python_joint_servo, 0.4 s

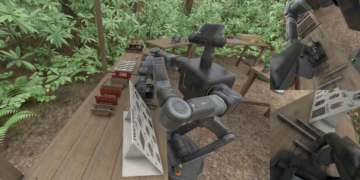R joints 95 73 -103 131 89 -40 -17, 353 -177 16, 2 4 -100, 34 94 5, 3, tips 16 38 124, 23 56 125, 6 55 126, -9 40 61, -21 39 55. L joints 103 17 -75 113 110 -65 -12, 288 -96 200, -2 -4 -100, 34 94 -4, 24, tips 15 -28 124, 24 -66 125, 6 -66 125, -10 -41 66, -21 -39 59. Torso joints 207. Base. Camera 577 595 644, -16 -81 -56, -98 18 4
right.servo_j([1.650, 1.279, -1.804, 2.291, 1.560, -0.696, -0.293])
right.gripper.move(0.003)
right.move_thumb(0.016, 0.038, 0.124)
right.move_index(0.023, 0.056, 0.125)
right.move_middle(0.006, 0.055, 0.126)
right.move_ring(-0.009, 0.040, 0.061)
right.move_little(-0.021, 0.039, 0.055)
left.servo_j([1.800, 0.291, -1.304, 1.976, 1.918, -1.129, -0.209])
left.gripper.move(0.024)
left.move_thumb(0.015, -0.028, 0.124)
left.move_index(0.024, -0.066, 0.125)
left.move_middle(0.006, -0.066, 0.125)
left.move_ring(-0.010, -0.041, 0.066)
left.move_little(-0.021, -0.039, 0.059)
torso.move(0.207)
base.move(0.000, 0.000, 0.000)

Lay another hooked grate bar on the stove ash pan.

right.servo_j([1.727, 1.299, -1.725, 2.319, 1.665, -0.796, -0.280])
right.gripper.move(0.000)
right.move_thumb(0.017, 0.055, 0.118)
right.move_index(0.022, 0.048, 0.122)
right.move_middle(0.005, 0.046, 0.121)
right.move_ring(-0.009, 0.041, 0.057)
right.move_little(-0.021, 0.040, 0.053)
